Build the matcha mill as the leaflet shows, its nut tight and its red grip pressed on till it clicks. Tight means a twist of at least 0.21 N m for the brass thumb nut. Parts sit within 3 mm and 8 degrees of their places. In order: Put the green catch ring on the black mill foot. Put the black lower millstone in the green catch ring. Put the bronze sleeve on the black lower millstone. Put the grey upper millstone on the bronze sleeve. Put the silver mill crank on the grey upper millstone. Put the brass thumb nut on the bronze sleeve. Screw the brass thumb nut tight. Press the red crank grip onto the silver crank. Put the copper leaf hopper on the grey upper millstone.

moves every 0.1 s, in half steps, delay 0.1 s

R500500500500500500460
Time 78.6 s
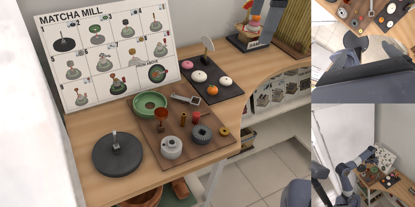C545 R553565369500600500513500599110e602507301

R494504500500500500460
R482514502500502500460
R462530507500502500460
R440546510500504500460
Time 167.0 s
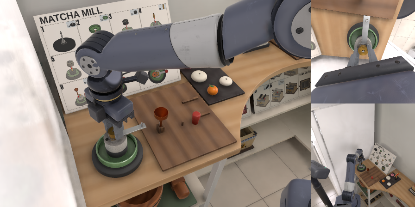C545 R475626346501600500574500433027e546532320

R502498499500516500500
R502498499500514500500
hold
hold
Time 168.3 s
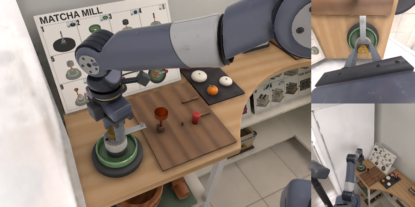C545 R475625346501600500567500426040e546532320

R536440517500496500503
R566452532500488500500
R592470547500480500500
R605490553500472500500
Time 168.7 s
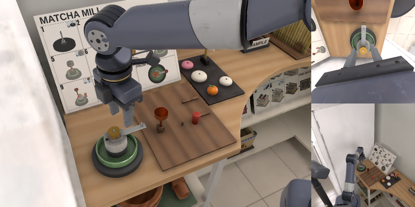C545 R482614350500600500570500428043e554525320

R607502552500466500500
R606512550500462500500
R606516550500460500500
R604524551499462498500
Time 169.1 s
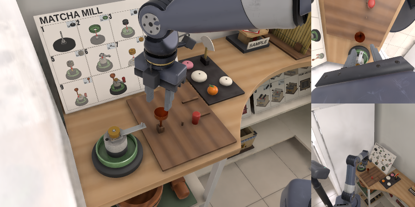C545 R505614362500600500585500448043e568518322

R599532548499462498500
R581540540500468500500
R564544531502476499500
R539540516502484499500
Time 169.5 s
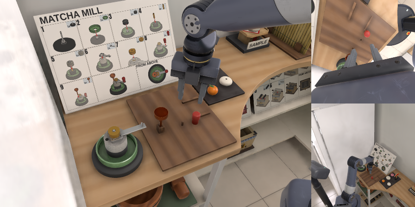C545 R526621373499600499596500473043e576516325

R516528505
R505514502
hold
R500500500
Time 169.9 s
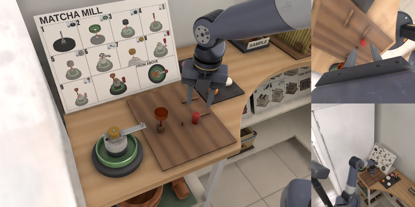C545 R531628375500600500598500480043e576517328

hold
hold
hold
R501512497
R501526497
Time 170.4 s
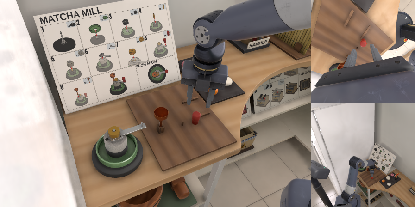C545 R531628376500600500598500480043e576517328

R502542499
R502554499
R502554499
R502542499
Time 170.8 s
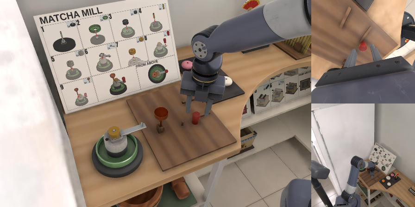C545 R531639375500600500598500480043e573520332

R500528500
R500516500
R502508499
R502502499
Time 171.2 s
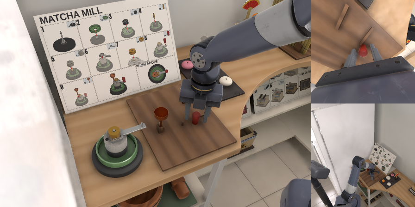C545 R531644375500600500598500480043e569523335

hold
R500498500500500500460
R500498500500500500460
R502498499500500500460
R501500497500500500467
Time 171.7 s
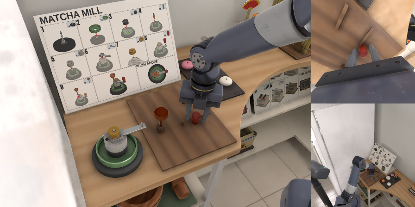C545 R531645376500600500598500480033e569523335

hold
hold
hold
hold
R500488500
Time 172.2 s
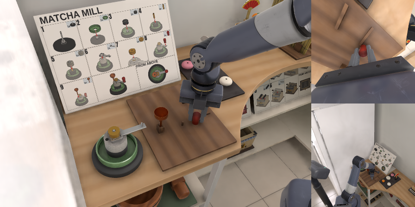C545 R531645375500600500598500480023e569523335

R500472500
R492448494500498500500
R477428489500496500500
R456416477500486500500
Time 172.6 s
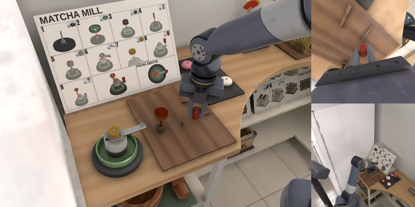C545 R529636375500600500598500481023e572520332

R436412467500476500500
R418418458500468500500
R408426455498464501500
R405436452498462501500
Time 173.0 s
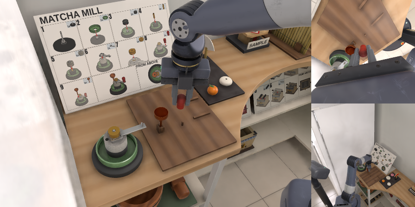C545 R514618367500600501600500500023e573517323

R405448452500462500500
R415470455500466500500
R431492465498474501500
R459510478498484501500
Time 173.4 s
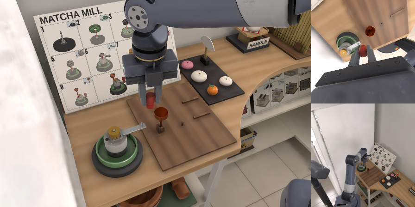C545 R495609356500600500596500527023e565519320

R484520491
R497514499501498502500
hold
hold
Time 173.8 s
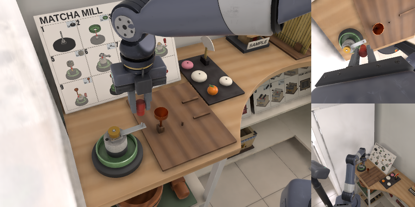C545 R491612354500600500595500532023e561521320

R503512501
R504524501
R504532501
R503532501
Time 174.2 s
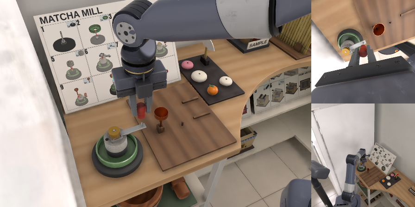C545 R491615354500600500595500532023e560522320

R503526501
R502518499
R502510499
R502504499
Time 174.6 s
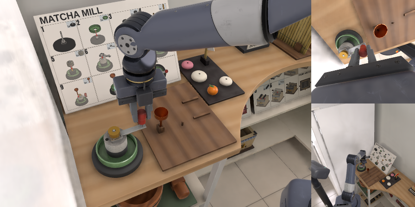C545 R491621354500600500595500532023e558523321

R502502499
R502504499
hold
hold
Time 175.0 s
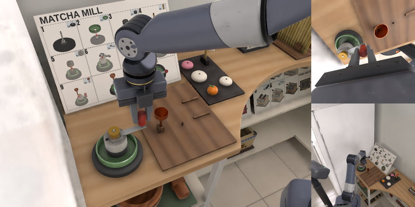C545 R491622354500600500595500532023e558524321

hold
R502500499
R502504499
R503510501
R503510501
R502510499
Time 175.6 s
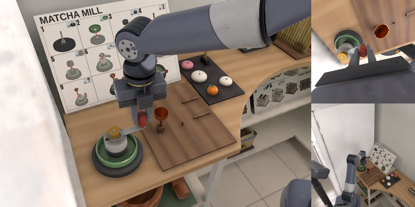C545 R491623355500600500595500532023e557524322

R502510499
R502510499
R502514499
R502516499
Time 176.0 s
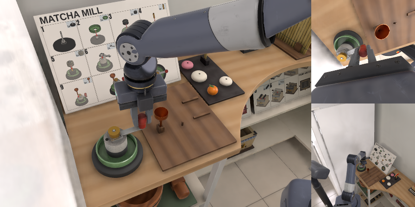C545 R491624355499600500595500532023e557524322

hold
R502514499
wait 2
R502508499
R502502499
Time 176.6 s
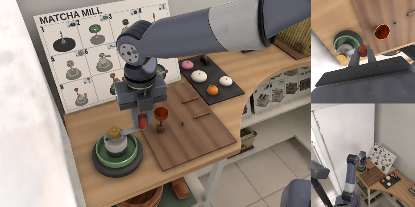C545 R491625355499600500595500532023e557524322

R502494499
R502490499
R500490500
hold
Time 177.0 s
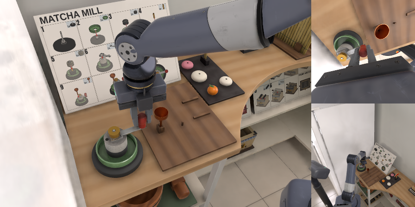C545 R491624354501600500595499532023e557524322

hold
hold
R502498499499500503512
R502502499
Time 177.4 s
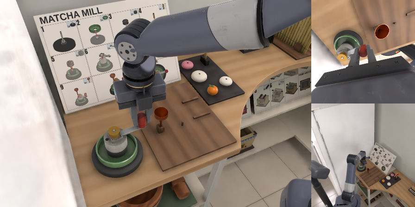C545 R491624355500600500595500532024e557524322

hold
R502502499500500500500
hold
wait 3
R503486501
